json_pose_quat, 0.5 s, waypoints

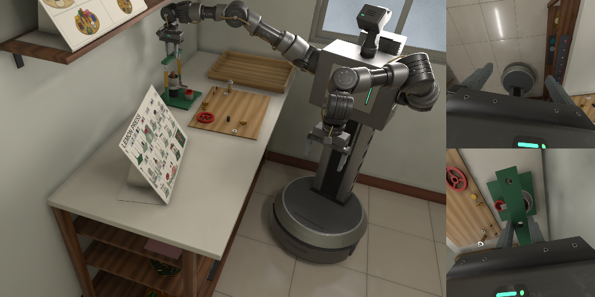R 369 -836 243, 0 0 -100, 31 -95 0, 30. L 607 102 234, 0 0 -100, 0 -100 0, 110. Base. Camera 1576 373 1001, -64 -46 -62, -61 79 5
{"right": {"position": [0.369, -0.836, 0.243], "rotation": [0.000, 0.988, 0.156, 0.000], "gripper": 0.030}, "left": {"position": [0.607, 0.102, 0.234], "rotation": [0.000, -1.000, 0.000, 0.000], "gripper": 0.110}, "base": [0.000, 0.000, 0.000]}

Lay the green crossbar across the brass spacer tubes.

{"right": {"position": [0.369, -0.835, 0.215], "gripper": 0.000}}
